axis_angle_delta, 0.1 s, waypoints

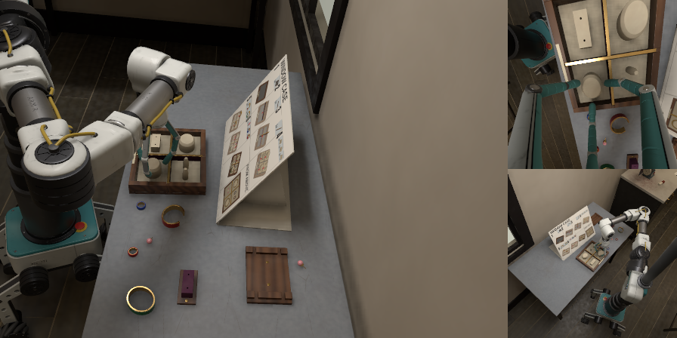R 304 -301 876, -1 1 -100, 55 -84 -1, 56, tips 0 -34 199, 29 17 199, -30 17 199. Base. Camera 124 -1174 1707, 36 64 -68, 92 -38 12

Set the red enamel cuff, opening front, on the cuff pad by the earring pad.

position: 1.0 -9.6 2.3; rotation: -0.02 -0.02 1.00 13.4; gripper: 5.6; thumb: 0.0 0.0 0.0; index: 0.0 0.0 0.0; middle: 0.0 0.0 0.0
base: 0.0 0.0 0.0
